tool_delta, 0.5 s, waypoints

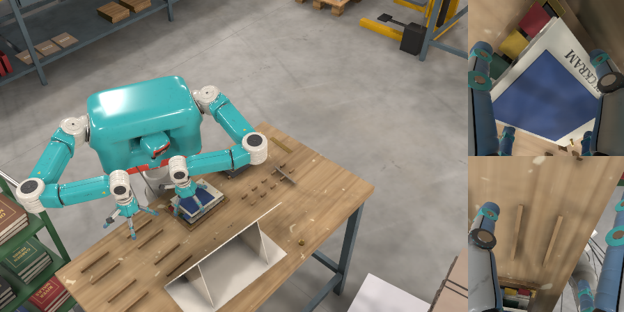R -439 1401 1071, 0 100 -2, -27 2 96, 126, tips 0 -73 123, 95 0 110, 0 72 124, -96 0 109. L -232 1442 1199, 9 99 10, -72 0 69, 124, tips 0 68 124, 79 0 120, 0 -69 124, -84 0 118. Base. Camera 1494, -3 71 71, 100 4 0

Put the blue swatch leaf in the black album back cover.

R500500500t500500500i501500499m500499500r501500501 L501500510500510500485t500471503i498500501m500543502r499500500 B500500500
